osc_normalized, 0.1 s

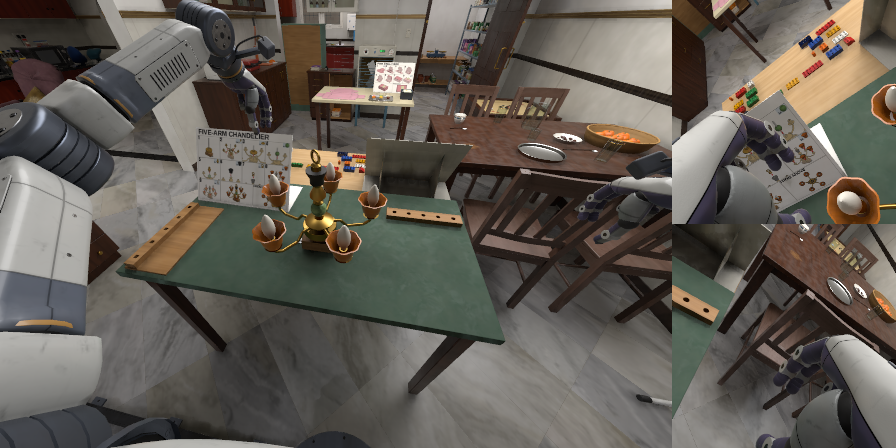R 537 -423 1078, 8 -1 -100, 98 -18 9, 46, tips 15 16 125, 24 77 126, 6 78 125, -10 40 66, -21 39 59. L 711 330 1160, -4 -1 -100, -100 -4 4, 45, tips 15 -17 124, 23 -77 125, 6 -77 126, -10 -41 66, -21 -39 60. Base. Head 11 42. Camera 132 15 1373, 73 13 -67, 18 -98 0

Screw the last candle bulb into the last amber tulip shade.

done
